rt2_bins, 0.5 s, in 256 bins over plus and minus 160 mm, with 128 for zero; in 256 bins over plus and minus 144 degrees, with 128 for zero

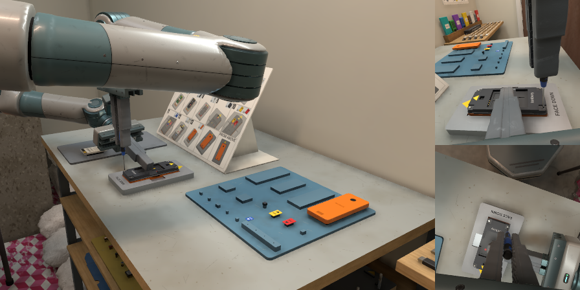R 464 -178 108, 0 0 -100, 28 96 0, 13. L 505 -216 40, -27 -90 -33, -96 29 0, 0. Base. Camera -183 -811 402, 82 47 -33, 50 -87 0

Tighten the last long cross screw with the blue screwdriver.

0 127 128 130 128 128 89 255 128 128 128 128 128 128 255 128 128 128
